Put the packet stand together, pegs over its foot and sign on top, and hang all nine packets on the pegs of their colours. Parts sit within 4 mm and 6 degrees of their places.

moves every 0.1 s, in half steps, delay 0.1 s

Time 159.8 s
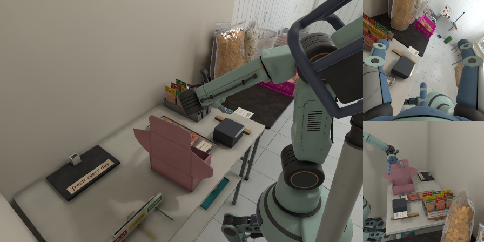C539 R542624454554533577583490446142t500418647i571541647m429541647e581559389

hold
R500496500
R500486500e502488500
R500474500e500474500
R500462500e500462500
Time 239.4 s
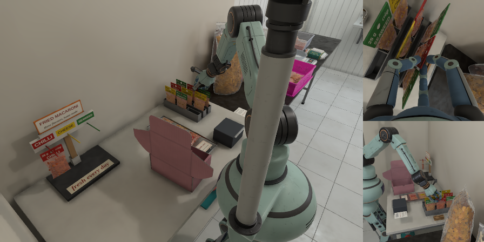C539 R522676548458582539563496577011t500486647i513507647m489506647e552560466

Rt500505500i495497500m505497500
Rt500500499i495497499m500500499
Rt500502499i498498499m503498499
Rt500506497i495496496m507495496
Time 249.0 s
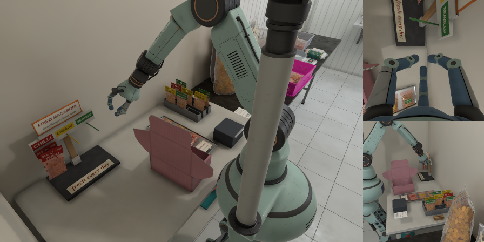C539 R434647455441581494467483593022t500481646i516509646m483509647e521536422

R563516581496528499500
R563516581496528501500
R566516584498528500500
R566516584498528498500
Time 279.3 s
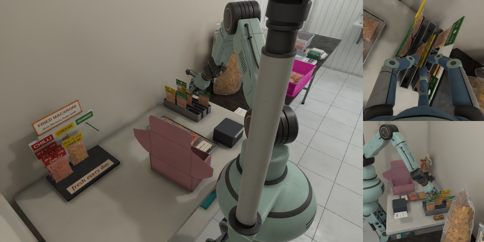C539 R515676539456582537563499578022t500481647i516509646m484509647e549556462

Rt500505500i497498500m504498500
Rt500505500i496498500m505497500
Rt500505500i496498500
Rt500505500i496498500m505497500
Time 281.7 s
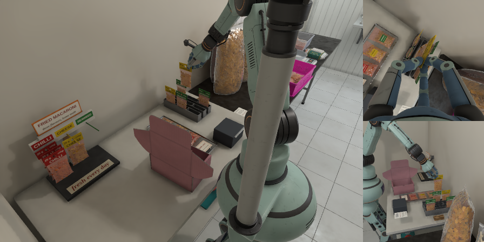C539 R509635532453582534555497584000t500491646i506504646m494504646e551535441

R427504421506464499500i491493494m509492494
R428506425504464499500
R424508426504464499500
R426508425504466497500
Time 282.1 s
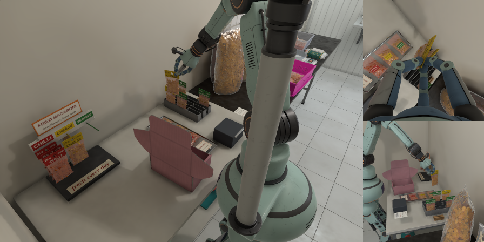C539 R493636514447581524531493595000t500491646i506504646m494504646e547532434

R425508421504466497500i490494494m510493494
R427508421504466499500
R431508422504466499500
R435510419504468499500
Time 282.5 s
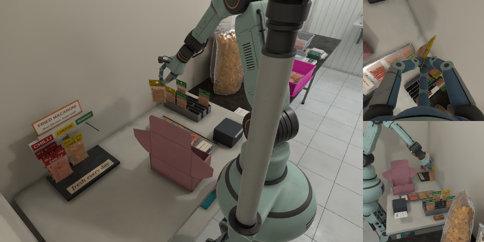C539 R476638497444582513506489599000t500491646i506504646m494504646e542531429

R438512415504468499500
R439512412504468499500
R443512412504468497500
R445514409504470497500
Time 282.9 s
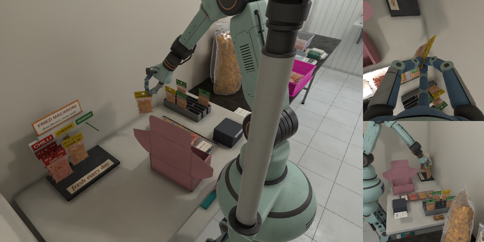C539 R463641478443582502481485597000t500491646i506504646m494504646e537530425

R446516407504472499500
R451516408504472499500
R451516410504472499500
R449518408502472500500
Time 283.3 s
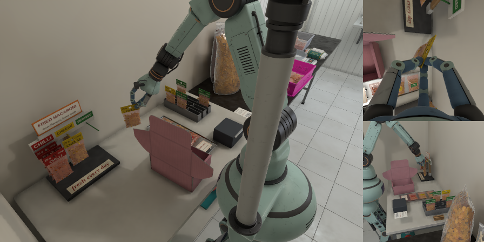C539 R451644457445583493461482590000t500491646i506504646m494504646e531530420

R445518409502472498500
R441518412504474497500
R438518415504474499500
R431518422502474500500
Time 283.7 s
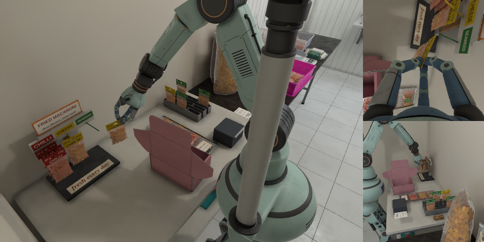C539 R439648437449585484443481580000t500491646i506504646m494504646e524532416

R424520426502476500500
R416518438502478500500
R416516450502478500500
R431512463502484500500
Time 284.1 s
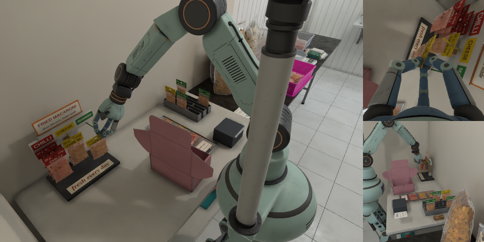C539 R422653422454586477429480567000t500491646i506504646m494504646e512539413

R450508477502490500500
R475502489
R493500497
hold
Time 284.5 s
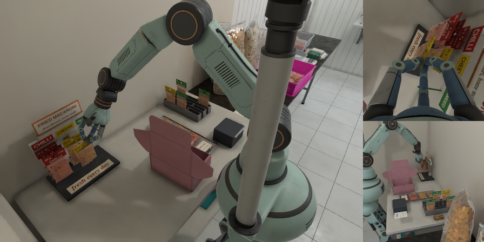C539 R413654417456586475424480562000t500491646i506504646m494504646e504545412

hold
R489502506499496504500
R476506511
R471506518498498502500
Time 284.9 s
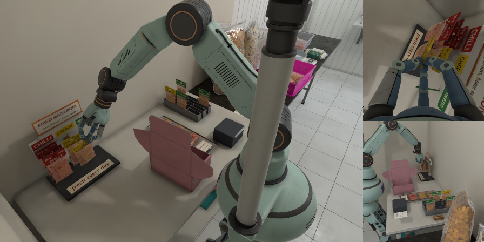C539 R411654418455585474424479561000t500491646i506504646m494504646e503545412

R470504522
R467502527
R463504530
R469506527
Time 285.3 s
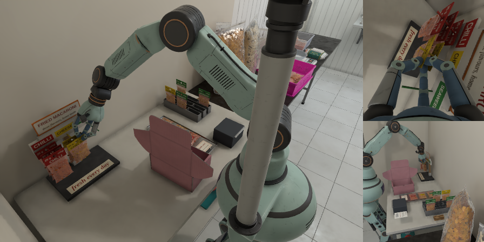C539 R405655422455585473424479561000t500491646i506504646m494504646e499550415

R476508521
R488504511
R496502503
hold
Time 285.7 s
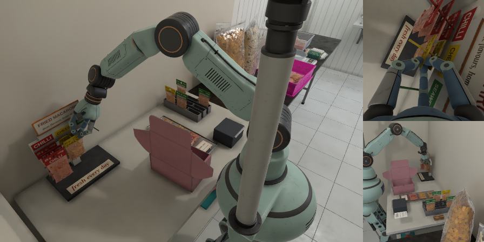C539 R400657427455585473424479561000t500491646i506504646m494504646e496555418

hold
hold
hold
hold
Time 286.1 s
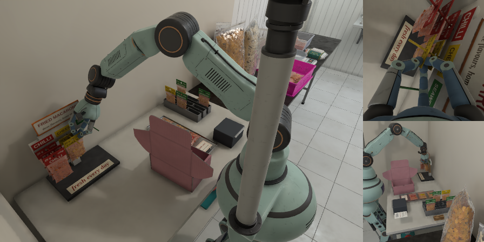C539 R400657427455585473424479561000t500491646i506504646m494504646e496555418

hold
hold
Rt500504498i495496497m505496497
Rt500499500i499500500m501500500
Rt500498500i502501500m498501500
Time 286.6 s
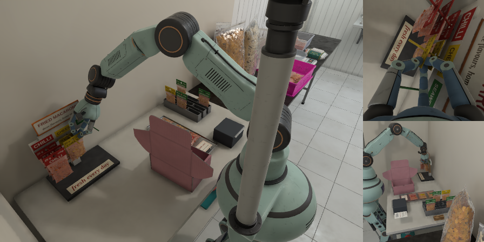C539 R400656427455585473424479561000t500491646i506504646m494504646e496555418

Rt500496500i504502500m496502500
Rt500491500i508504500m491505500
Rt500491500i510505500
Rt500495500i507503500
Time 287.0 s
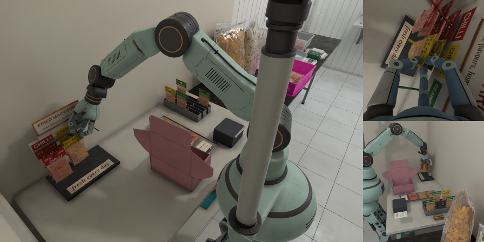C539 R400657427455585473424479561009t500486647i510506646m490506646e496555418

hold
Rt500501500i501500500m498500500
Rm499500500
hold
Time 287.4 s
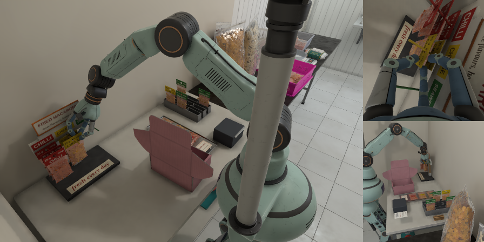C539 R400657427455585473424479561022t500480647i517509646m484510647e496555418

R500498500
R505488503
R512470508
R529454512
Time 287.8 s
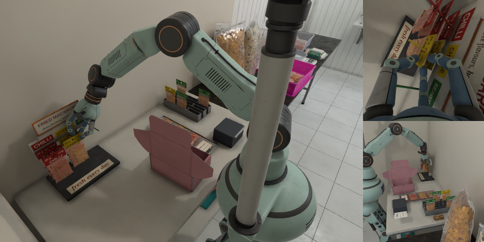C539 R400655427455585473424479561022t500481647i517509646m484509647e496555418

R550442516500502500500
R565450530500512500500
R577470550496524501500
R581492565494534501500
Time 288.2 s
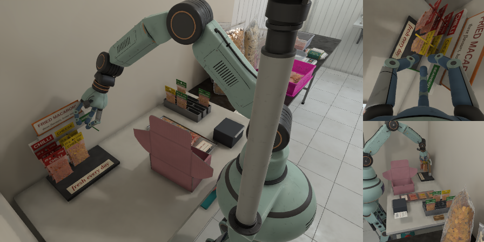C539 R410645431453585475426478564022t500481647i517509646m484509647e506545417

R581502575494536501500
R577508578496536501500
R573510579496536501500
R571514579494536499500
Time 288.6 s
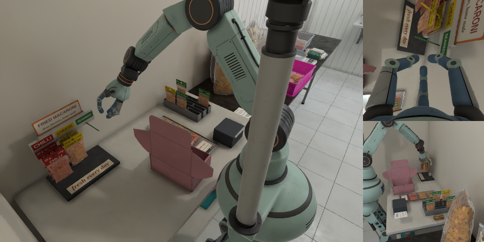C539 R427644447446583485446480582022t500481647i517509646m484509647e518537420

R570516582494536499500
R566518583496534501500
R566518583496534501500
R568520584496536501500
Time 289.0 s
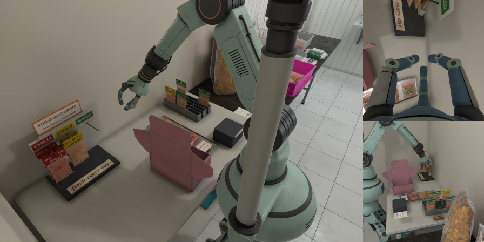C539 R442647465443582496470484594022t500481647i517509646m484510647e524536425

R568520584496536501500
R566518583496534501500
R563518581496534501500
R566520584496536501500
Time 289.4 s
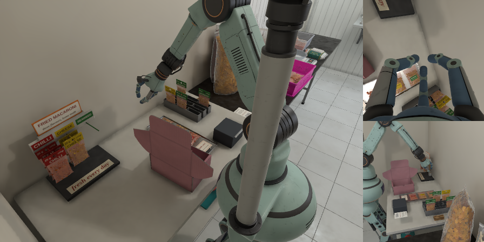C539 R457651484443581508496487599022t500481647i517509646m484510647e529537432

R566518584496536501500
R566518583496534501500
R566518583496534501500
R564518583496534501500
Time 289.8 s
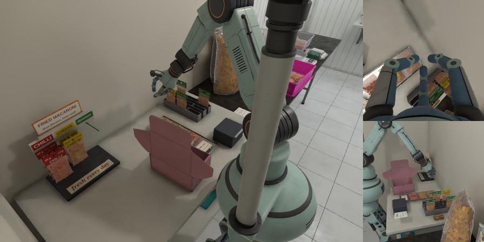C539 R472655503446581520523491597022t500481647i517509646m484510647e534539439

R564516583496534501500
R566516583496536503500
R564516583498536502500
R556516572498530500500
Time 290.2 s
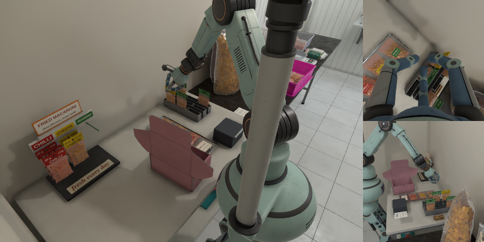C539 R487659522451582531547495588022t500481647i517509646m484510647e538544447

R542512555498522500500
R525506534498514500500
R511502512500506500500
R502500502
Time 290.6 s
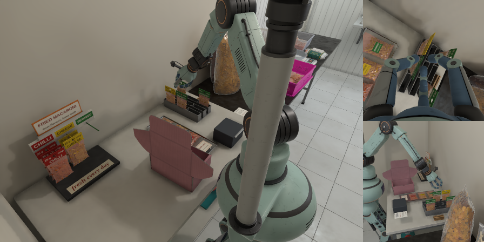C539 R496662534456582537562497579022t500481647i517509646m484510647e541548453

hold
hold
R491516514
R481532526
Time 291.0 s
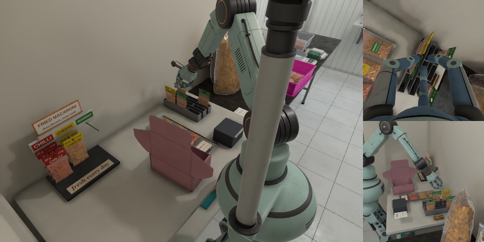C539 R497662534457582538563497578022t500481647i517509646m484510647e541548453

R474544534500498500500
R476546531
R482546522
R488536513
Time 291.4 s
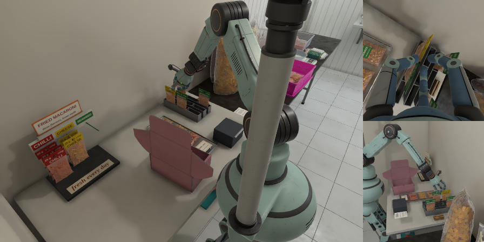C539 R492671541457582537562497579022t500481647i517509646m484510647e537557459

R495518505
R498504500
hold
R500500500
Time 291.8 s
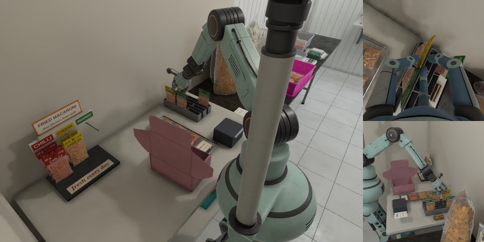C539 R491676542456582537562497579022t500481647i517509646m484510647e536561462

Rt500505500i496498500m504497500
hold
Rt500505500i496498500m505497500
Rt500505500i496498500m505497500
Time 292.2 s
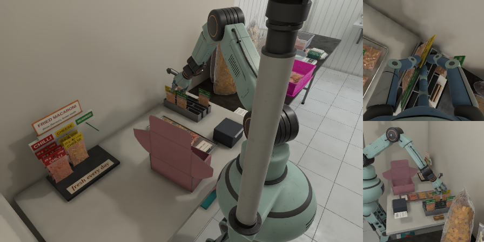C539 R491676543456582537562497579015t500485647i514508646m487507647e536561462

Rt500505500i496498500m505497500
Rt500505500i496498500m505497500
Rt500506500i496497500m505497500
Rt500500499i496497500m501500499
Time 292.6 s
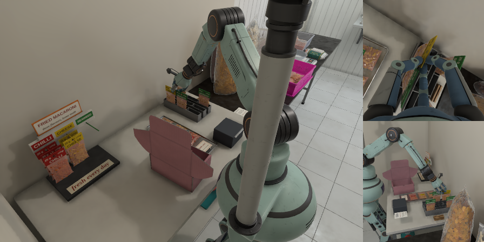C539 R491676542456582537562497579006t500490647i510506647m491505648e536561462

Ri495497500
Ri494496499
Rt500507498i496497497m506496497
Rt500510496i493495494m510494495
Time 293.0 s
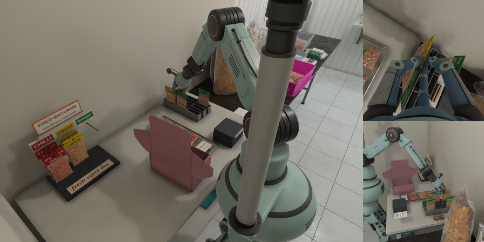C539 R491676543456582537562497579003t500489647i506504648m492505647e536561462

R500496500t500513495i490494492m513492493
R500476500t500511495
R500450500i490493493
R500424500i491493494
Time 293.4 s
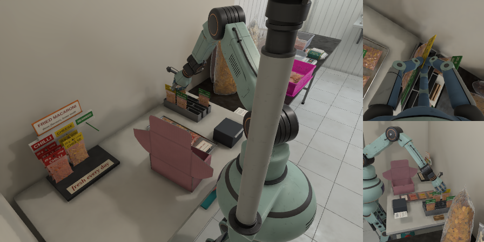C539 R490672543456582537562497579000t500492647i506505646m494505646e536560461

R500406498
R502398498
R500394498
R496398491500496500500
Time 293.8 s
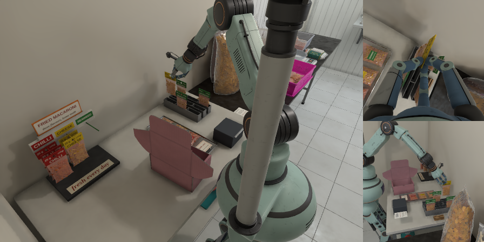C539 R491651542456582538562497579000t500492647i506505646m494505646e539549453

R489406476500490500500
R476450444500478498500
R462490416502468498500
R457510407502464498500
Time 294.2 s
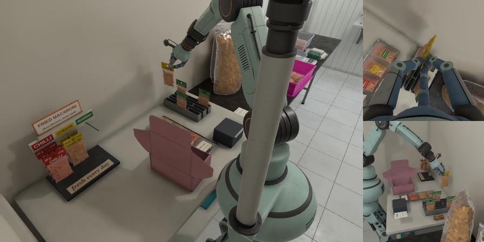C539 R487636533453582532552496585000t500492647i506505646m494505646e541540444

R454512405502462498500
R452510404502462498500
R450506406502464498500
R450506406502464498500
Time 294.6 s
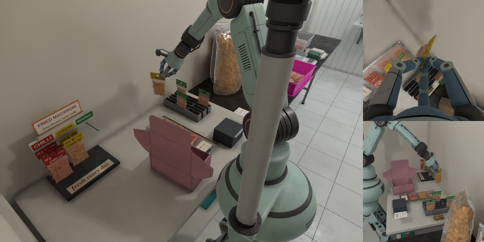C539 R476638512447582520526493596000t500492647i506505646m494505646e539535436

R453504408502464498500
R452506406502464498500
R452504404500466498500i492494494
R454504403500466498500
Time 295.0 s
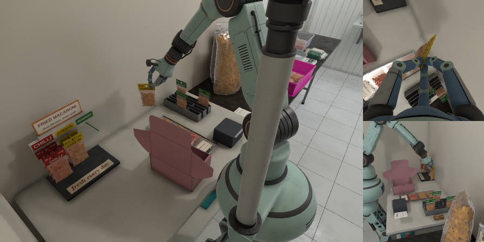C539 R465639490445583507499491600000t500492647i506505646m494505646e536533430

R454506403502466498500
R455508401502466498500
R456508405502468498500
R456510405500468498500
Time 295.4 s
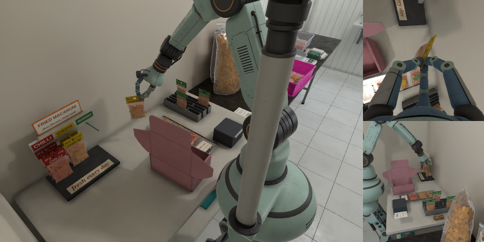C539 R456641471446584496477490597000t500492647i507505646m495505646e533531423

R454510403500470498500t501511494
R450514404502470498500
R449516408502470498500
R445520409500470498500
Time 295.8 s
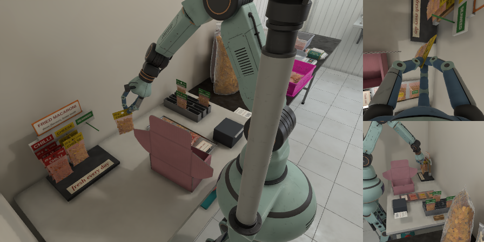C539 R445644447451586484453489587000t500492647i507505646m495505646e528531418

R440520414500472500500t501510495i492494495
R433522420500472500500t501510494
R424524428502472500500t501511494
R418526437502474498500t501511494
